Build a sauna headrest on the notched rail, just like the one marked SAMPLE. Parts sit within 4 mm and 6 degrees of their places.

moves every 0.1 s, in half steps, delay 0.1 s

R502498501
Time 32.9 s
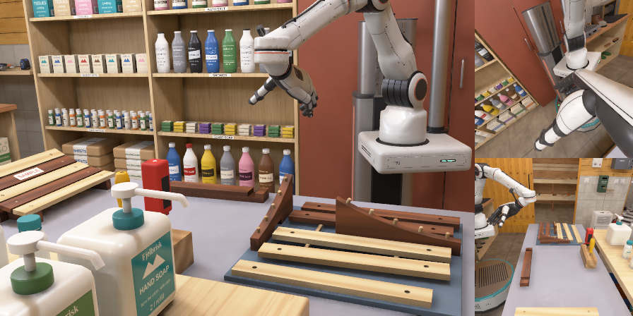C515 R529561629466564569593512534136t521485675i530648677m506649678r482650673l460647646e596487632

B502496500
B505487500
B510475500
B516464500
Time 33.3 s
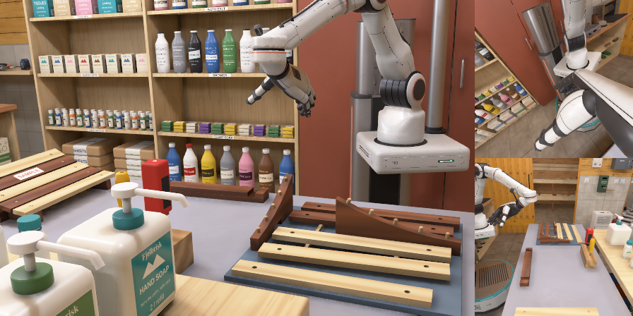C515 R522561627466564568593513535136t521485675i530648677m506649678r482650673l460647646e591487630

B520454500
B522448500
B524444500
B524444500
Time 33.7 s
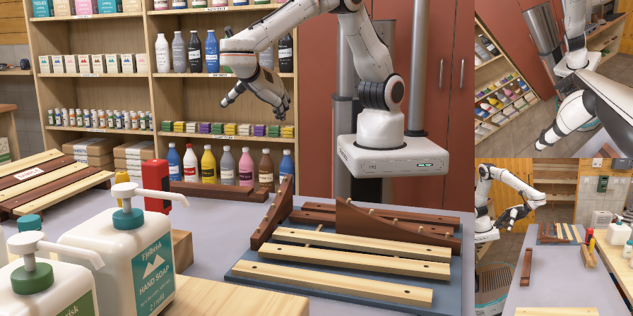C515 R501561618466564569593512535136t521485675i530648677m506649678r482650673l460647646e569487621

B523446500
B520453500
B517460500
B512471500
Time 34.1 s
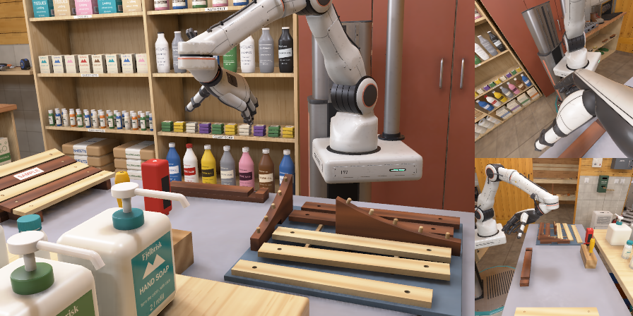C515 R478562608467564569593512534136t521484675i530648677m506649678r482650673l460647646e547487612

B507483500
hold
hold
hold
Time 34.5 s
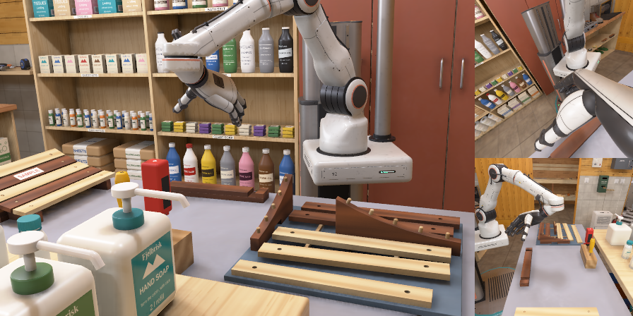C515 R476561607466564569593512534136t521484675i530648677m506649678r482650673l460647646e543487610

hold
hold
hold
hold
hold
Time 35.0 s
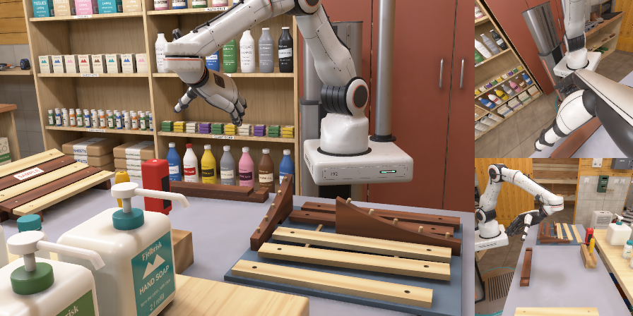C515 R476561607466564569593512534136t521484675i530648677m506649678r482650673l460647646e543487610

Ri501500500r500495501
Ri502500500m501500500r500467498l502482507
Ri503500500m502500500r502420471l506440504
Rm503500500r503420436l510414471
Rr502454430l507437435
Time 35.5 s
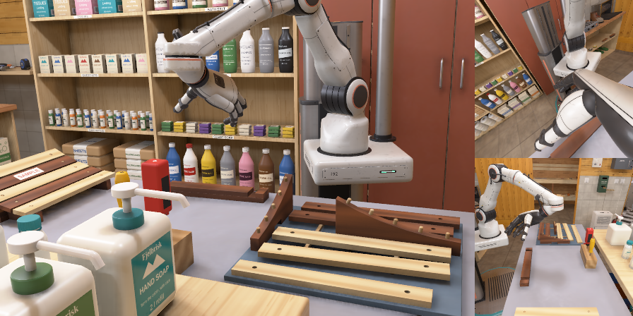C515 R476561607466564569593512534136t521484675i533648677m507649678r484582655l465599653e543487610

Rr501490456l503475443
Rr501500485l500501475
Rr501501496l501500495
R501498498500498500500t500504501i501493501m500496500l501501495
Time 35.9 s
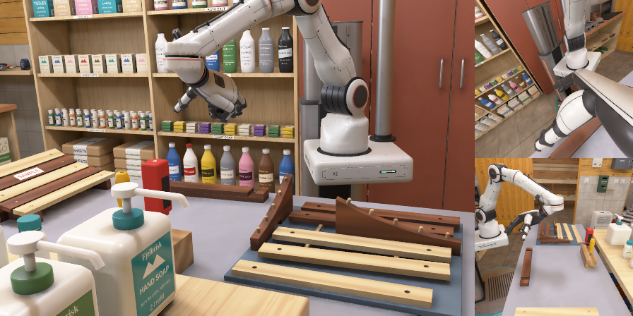C515 R476561607466564569593512534136t521484675i533648677m509649678r486557595l470555589e543487610

R500500493498492496500t500509501i501488501m500491500r500500499
R499500484498486493500t500511501i500487500m500488500
R499500474498478489500t500513500i500489500m500488500
R497502468495470486500t500512500i500488500m500488500
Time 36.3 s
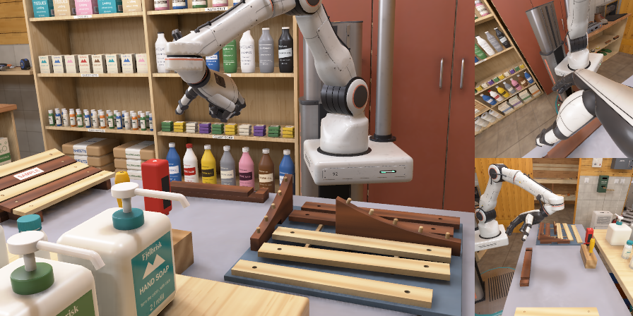C515 R475562603463567564590508544115t522498677i534632678m509636678r486557594l470556585e544487608

R497502463496468485500t500512500i500488500m500488500
R500502460496468485500t500513500i500488500m500488500
R501502458497466483500t500512500i500488500m500488500
R502500460497466483500t500511500i500488500m500488500
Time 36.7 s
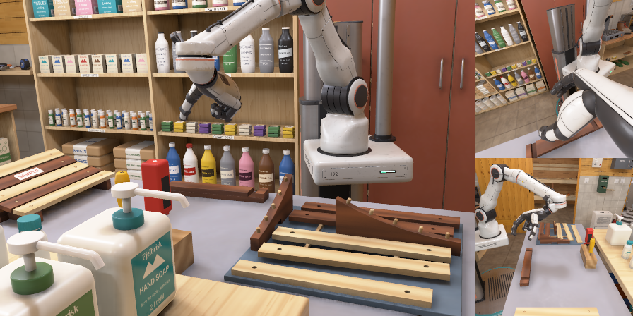C515 R474563595457573553578500562086t522512677i534618678m509622678r486557594l470556585e547486606

R502500460499468484500t500510500i500488500m500488500
R504502458499468484500t500510500i500488500m500488500
R505502456499468484500t500509500i500488500m500488500
R508500456499466484500t500509500i500494500m500488500
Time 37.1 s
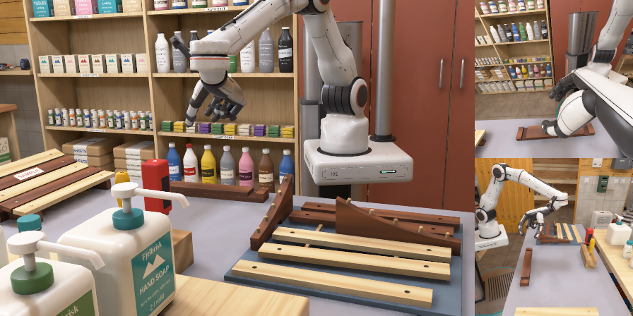C515 R474564584455580540557491582053t522527677i534599678m509604678r486557594l470556585e550486604

R509500457502468484500t500510500i500495500m500494500
R510502456502468484500t500510500i500496500m500495500
R510502456502466484500t500502499m500497499r500500499
R514500458503466485500t500499500i500499500m500499500
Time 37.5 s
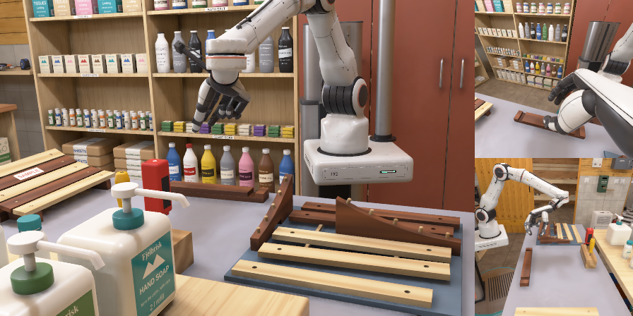C515 R476565574457585531536484592036t522537677i534594678m509596678r486557594l470556585e553486602

R516500457503468485500t500501500i500499500m500499500
R518500456503468485500t501511498i499495499m500496499r500500498l500500498
R518500456505468486500t500501500i500501500m501500500r500500499l500500499
R519500457506466485500t499500500i500501500m501500500r500500501l500500501
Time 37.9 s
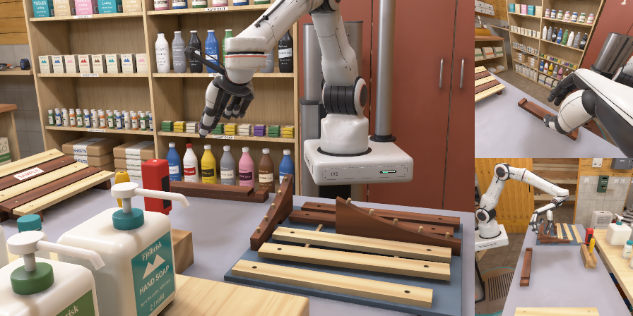C515 R479565564460589524510478597028t522542675i533591678m509593677r486557592l470556584e557486600

R519500457506468485500t499497501i501503500m500501501
R522500457506468485500i500501500
R524500458508468486500
R525500459507468488500
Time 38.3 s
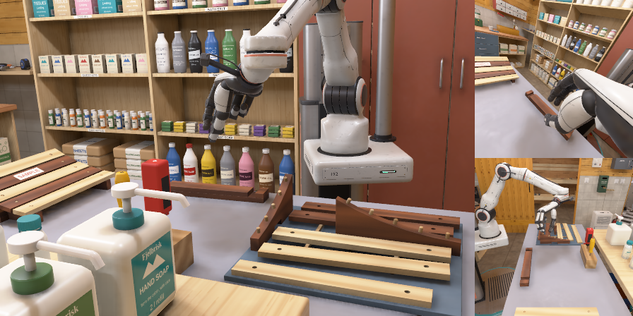C515 R484566554466592520483473595033t521539676i534594678m509594678r486557594l469556585e560485598

R526500457508466486500
R528498459508466486500
R530498460508468489500
R531498461509468487500
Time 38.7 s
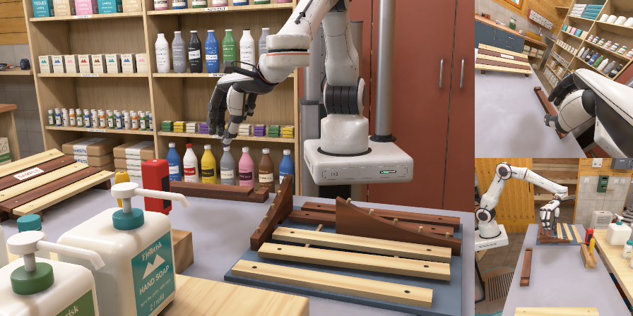C515 R490566544471594518457470585034t521539676i533594678m509594678r486557594l469556585e564485597

R531498461511468488500
R532498464511468488500
R534498463511466488500
R536498464511468488500
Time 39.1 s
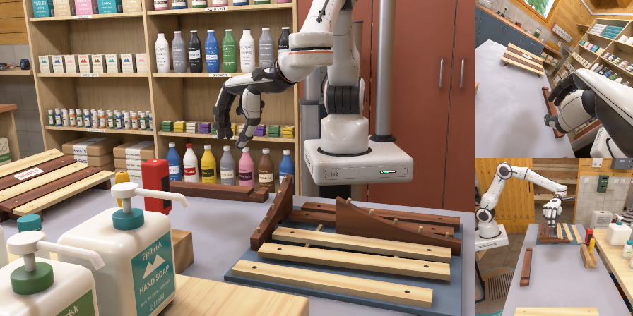C515 R498566534476595521432468566034t521539676i533594678m509594678r486557594l469556585e568485597

R536498464512468491500
R536498464513468492500
R539496467514468491500
R539496467514468491500
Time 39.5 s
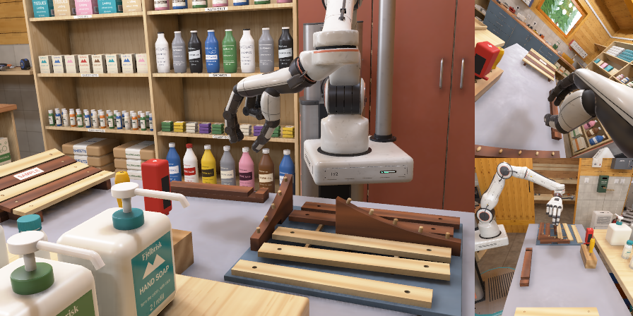C515 R505566527477594525418467546034t521539676i533594678m509594678r486557594l469556585e571485596

R540496470513466492500
R540496470513466492500
R541496471513468492500
R543496469515468493500
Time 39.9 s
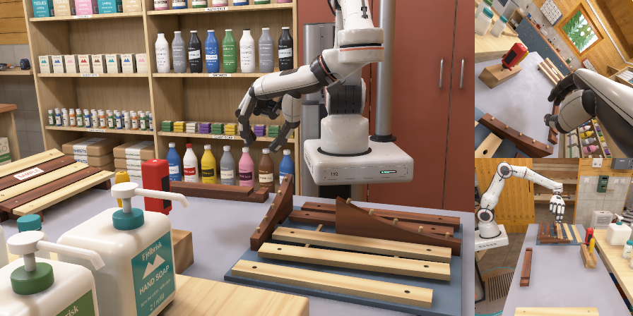C515 R515565519475592530406469517034t521539676i533594678m509594678r486557594l469556585e575484596

R543496472516468495500
R543494472516468495500
R545494473516468495500
R545494476515468496500
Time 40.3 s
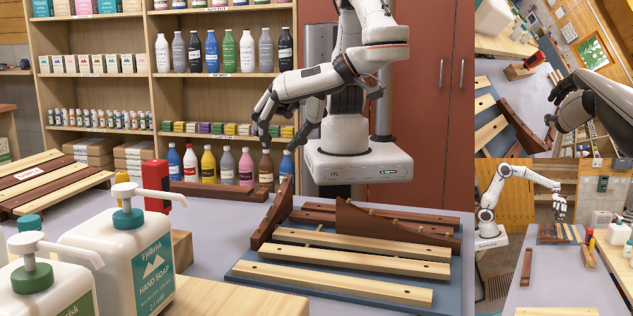C515 R523565513471589536404472493034t521539676i533594678m509594678r486557594l469556585e579484596

R545494476515468496500
R545494476515468496500
R545494476516468499500
R547494477516468499500
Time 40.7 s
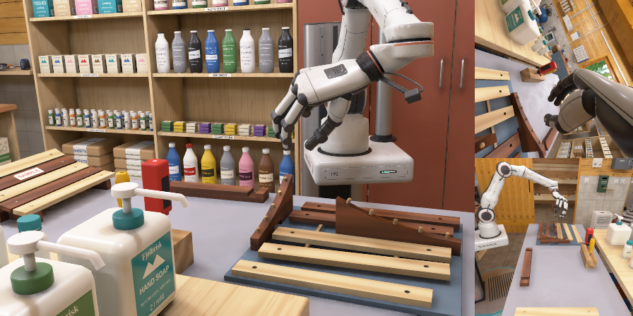C515 R532564508464585539409477466034t521539676i533594678m509594678r486557594l469556585e583484597

R547492480516468499500
R547492480517468500500
R546492482517470500500
R549494481517468500500
